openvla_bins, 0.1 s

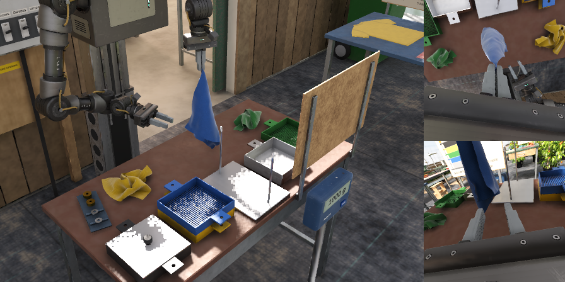R -175 -72 1746, 91 33 -25, -40 51 -76, 37. L -40 -267 1598, 2 87 50, -93 20 -31, 2. Base. Camera 1049, 1 -83 -55

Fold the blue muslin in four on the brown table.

128 128 128 128 128 128 85 128 129 128 128 125 126 1 128 128 128
